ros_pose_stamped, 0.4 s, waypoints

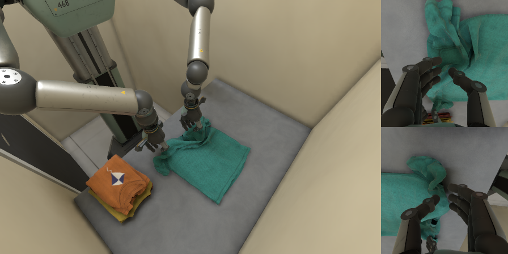R 501 -74 69, 4 2 -100, -98 -22 -4, 17, tips 0 -19 145, 23 16 147, 0 16 147, -23 16 147. L 541 103 76, 4 -2 -100, 100 0 4, 13, tips 0 17 145, 23 -14 147, 0 -14 147, -23 -15 147. Base. Camera 877 -256 785, -40 41 -82, 74 68 -2
right_pose: {position: {x: 0.5009, y: -0.0740, z: 0.0693}, orientation: {x: -0.780, y: 0.625, z: -0.008, w: 0.019}}
right_gripper: {position: 0.0165}
right_thumb: {thumb_x: 0.0000, thumb_y: -0.0187, thumb_z: 0.1448}
right_index: {index_x: 0.0230, index_y: 0.0158, index_z: 0.1467}
right_middle: {middle_x: 0.0000, middle_y: 0.0155, middle_z: 0.1468}
right_ring: {ring_x: -0.0230, ring_y: 0.0162, ring_z: 0.1466}
left_pose: {position: {x: 0.5413, y: 0.1033, z: 0.0760}, orientation: {x: 0.707, y: 0.707, z: 0.006, w: 0.020}}
left_gripper: {position: 0.0128}
left_thumb: {thumb_x: 0.0000, thumb_y: 0.0168, thumb_z: 0.1453}
left_index: {index_x: 0.0230, index_y: -0.0138, index_z: 0.1466}
left_middle: {middle_x: 0.0000, middle_y: -0.0137, middle_z: 0.1466}
left_ring: {ring_x: -0.0230, ring_y: -0.0145, ring_z: 0.1468}
base: {forward: 0.0000, left: 0.0000, turn_left: 0.000}

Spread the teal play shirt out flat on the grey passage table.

right_pose: {position: {x: 0.5013, y: -0.0648, z: 0.0666}, orientation: {x: -0.787, y: 0.617, z: -0.010, w: 0.021}}
right_gripper: {position: 0.0075}
right_thumb: {thumb_x: 0.0000, thumb_y: -0.0133, thumb_z: 0.1446}
right_index: {index_x: 0.0230, index_y: 0.0109, index_z: 0.1463}
right_middle: {middle_x: 0.0000, middle_y: 0.0114, middle_z: 0.1466}
right_ring: {ring_x: -0.0230, ring_y: 0.0119, ring_z: 0.1463}
left_pose: {position: {x: 0.5483, y: 0.1007, z: 0.0612}, orientation: {x: 0.710, y: 0.704, z: 0.006, w: 0.025}}
left_gripper: {position: 0.0072}
left_thumb: {thumb_x: 0.0000, thumb_y: 0.0124, thumb_z: 0.1443}
left_index: {index_x: 0.0230, index_y: -0.0121, index_z: 0.1460}
left_middle: {middle_x: 0.0000, middle_y: -0.0120, middle_z: 0.1461}
left_ring: {ring_x: -0.0230, ring_y: -0.0111, ring_z: 0.1463}
base: {forward: -0.0001, left: 0.0000, turn_left: 0.000}
